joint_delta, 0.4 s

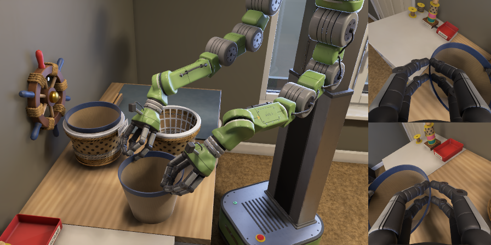R joints -26 37 36 18 26 -48 99, 755 178 966, 61 48 -63, 47 -86 -20, 0, tips 19 -6 147, 18 8 147, -18 9 147, -18 -8 148. L joints 22 -7 70 41 40 -66 95, 695 363 966, 78 -2 -63, 14 -97 20, 0, tips 19 6 147, 18 -8 147, -18 -8 147, -18 9 148. Torso joints 721. Base. Camera 933 1034 1613, -32 -79 -53, -93 37 2

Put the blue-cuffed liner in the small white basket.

R500481548505503460522500t500504498i500495498m500495498r500508497 L501492532507505465524500t500496497i500505498m500505497r500493496 B500500500
